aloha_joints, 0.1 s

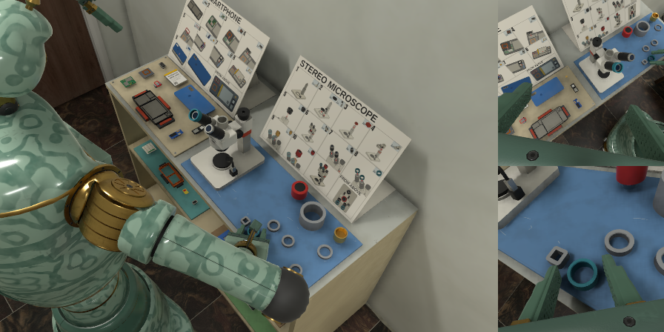R joints 52 68 -115 110 -48 -43 -43, 372 -288 29, 74 35 -57, 43 -90 0, 49. L joints 93 54 -50 118 130 -106 -143, 453 175 496, 40 -46 -80, -85 -50 -14, 110. Torso joints 367. Base. Camera -123 -657 1139, 48 37 -80, 61 -79 0
[1.624, 0.936, -0.881, 2.053, 2.264, -1.858, -2.492, 1.00, 0.899, 1.186, -2.003, 1.913, -0.832, -0.743, -0.752, 0.45, 0.367, 0.000, 0.000, 0.000]

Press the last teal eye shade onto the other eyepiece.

[1.623, 0.936, -0.881, 2.054, 2.264, -1.857, -2.493, 1.00, 0.896, 1.175, -2.000, 1.901, -0.829, -0.744, -0.750, 0.45, 0.367, 0.000, 0.000, 0.000]
